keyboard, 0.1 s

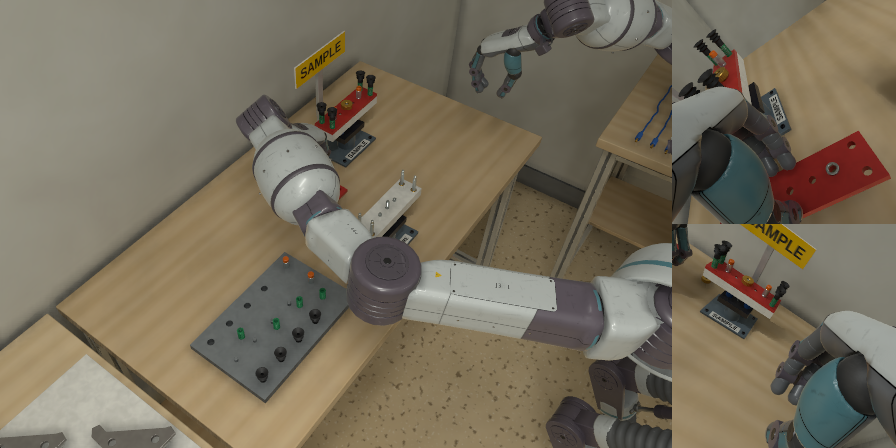R 363 884 1210, 0 100 0, -80 0 59, 28, tips 21 34 153, 34 82 155, 9 82 154. L -66 1035 1081, 0 100 0, -57 0 -82, 34, tips 20 -31 152, 33 -83 154, 10 -88 154. Camera 1123, 0 75 66, 100 0 0

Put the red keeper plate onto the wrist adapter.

L> d4 r20 s4 q2 x15
